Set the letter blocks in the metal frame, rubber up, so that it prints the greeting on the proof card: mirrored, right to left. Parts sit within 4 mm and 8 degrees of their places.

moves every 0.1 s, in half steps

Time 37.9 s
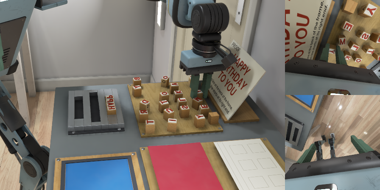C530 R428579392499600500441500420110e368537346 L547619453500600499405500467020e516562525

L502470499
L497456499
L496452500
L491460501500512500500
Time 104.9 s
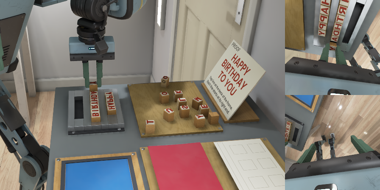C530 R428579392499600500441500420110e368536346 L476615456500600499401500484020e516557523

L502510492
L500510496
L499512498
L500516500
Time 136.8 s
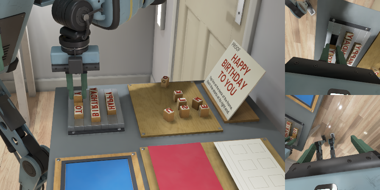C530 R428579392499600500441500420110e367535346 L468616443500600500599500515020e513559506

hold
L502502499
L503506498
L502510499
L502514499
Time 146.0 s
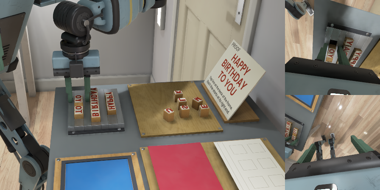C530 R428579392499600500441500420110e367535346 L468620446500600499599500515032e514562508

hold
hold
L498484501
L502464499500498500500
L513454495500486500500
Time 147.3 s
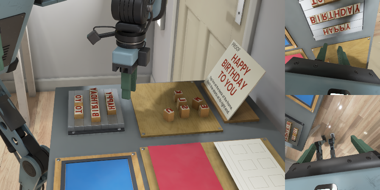C530 R428579392499600500441500420110e367535346 L503609437499600499519501598032e515556514

L602506473502398499500
L594508475501406497500e496498481
L582510478501418497500e495498480
L559510482499440498500e496502477
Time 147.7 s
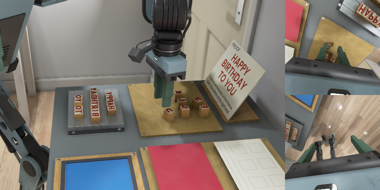C530 R428579392499600500441500420110e368536346 L522611432500600500455500589032e514557510

L537512488499462498500
L518508494499482498500
L506502499
L500498500500500500500
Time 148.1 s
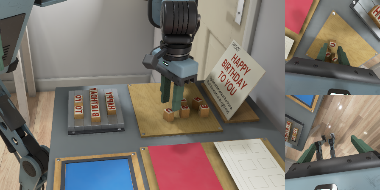C530 R428579392499600500441500419110e367535346 L525612431500600499445501583032e514557508

hold
L500502500
L500508500
L497518499
L497526499
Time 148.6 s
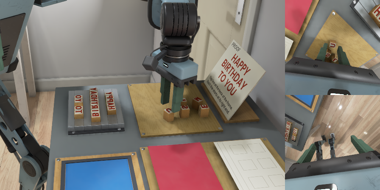C530 R428579392499600500441500419110e367536346 L525614431500600499445501583032e514558507

L497528499
L500522500
L500514500
hold
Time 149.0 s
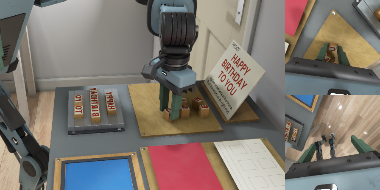C530 R428579392499600500441500420110e367536346 L525618431500600499445501583032e513561507

hold
L500500500500500500468
hold
hold
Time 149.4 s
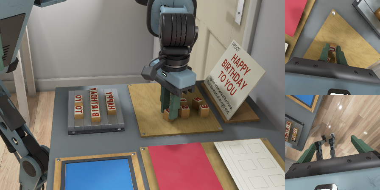C530 R428579392499600500441500420110e367536346 L525619431500600499445501583021e513561507

hold
hold
hold
L500486500
L500470500
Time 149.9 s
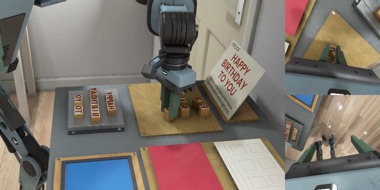C530 R428579392499600500441500420110e367536346 L525617431500600499445501583020e513561507

L500456500
L497452502
L487460505500492500500e502474503
L473474509500484500500
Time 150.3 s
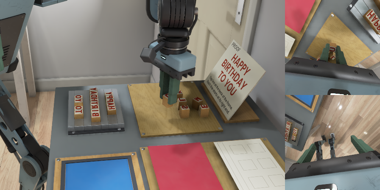C530 R428579392499600500441500420110e367536346 L523608431500600499441501581020e514556508

L452486516500472500500
L429492525500460500500
L410494532500450500500
L400496535501444502500e503492521
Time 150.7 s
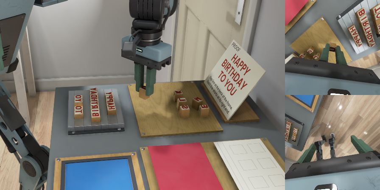C530 R428579392499600500441500419110e368536346 L507606437501600499419502559020e515555514

L394498536501440502500e502490515
L392498537501440502500e501490509
L395500538501440502500
L397500537499440503500
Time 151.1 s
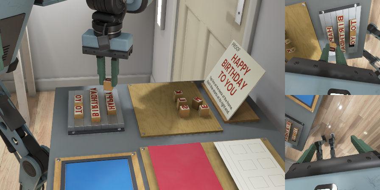C530 R428579392499600500441500420110e367535346 L484606445501600499402501518020e515553516

L403502533499446503500
L417504528500454500500
L439520519501464502500
L461536513501476502500e500514488
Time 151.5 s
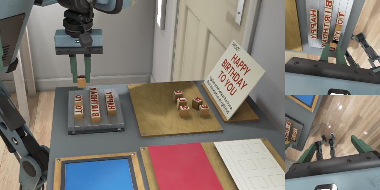C530 R428579392499600500441500420110e367536346 L468609450500600499401500487020e515554513

L481542507501488502500e500516493
L492538502
L497522499
hold
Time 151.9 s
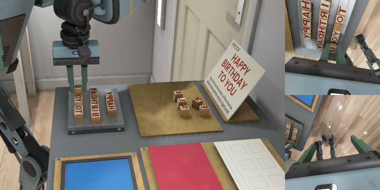C530 R428579392499600500441500420110e368536346 L467616451500600499401500484020e515557512

L500500500
hold
L500500500
L501502495
L501504490
L499508491
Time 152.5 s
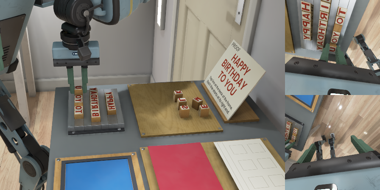C530 R428579392499600500441500420110e368536346 L467616450500600499401500484020e514557511

L500510496
L500512500
L501514502
L500514500
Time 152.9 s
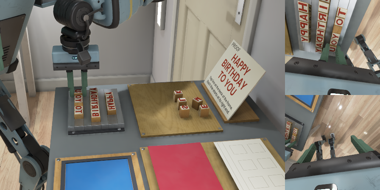C530 R428579392499600500441500419110e368536346 L467619449500600499401500484020e514559511

L500512500
hold
hold
L501502502500500500511
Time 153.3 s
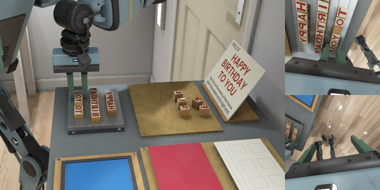C530 R428579392499600500441500420110e368536346 L467620449500600499401500484020e514560510

hold
L500502500
hold
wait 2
L500482500
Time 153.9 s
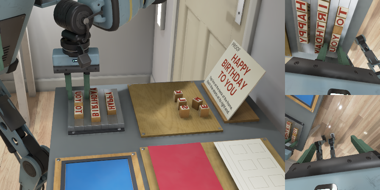C530 R428579392499600500441500420110e368536346 L467620450500600499401500484031e514560511

L500462500500500500529
L502444499
L504432495500500500540
L508420491500500500540e497452499
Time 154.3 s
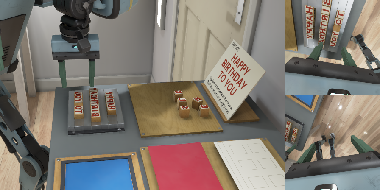C530 R428579392499600500441500420110e368536346 L467609449500600499401500484065e514554511

L511414487500500500540e494444497
L513412483500500500530
L515420482
L514436485
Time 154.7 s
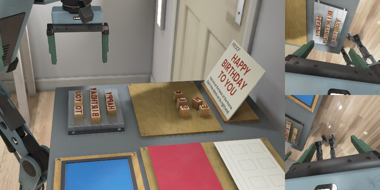C530 R428579392499600500441500420110e367535346 L470591446500600499401499484110e513544510

L513448486
L508468491
L503484494
hold
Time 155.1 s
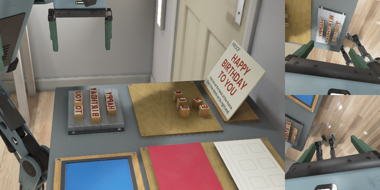C530 R428579392499600500441500420110e367535346 L471583444500600499401499484110e512540509

hold
L501500502
hold
L500500500
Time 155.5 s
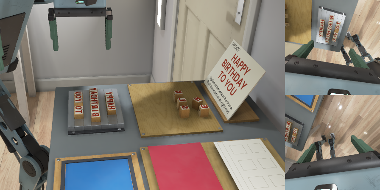C530 R428579392499600500441500420110e367535346 L472583444500600499401500484110e512540509

hold
hold
hold
hold
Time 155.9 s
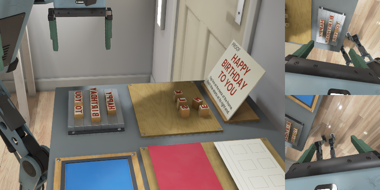C530 R428579392499600500441500420110e367535346 L471583444500600499401500484110e512540509

hold
hold
hold
hold
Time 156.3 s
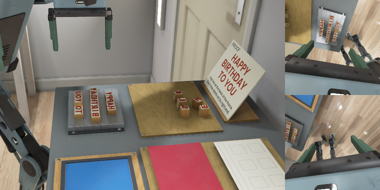C530 R428579392499600500441500420110e367535346 L471583444500600499401500484110e512540509

done
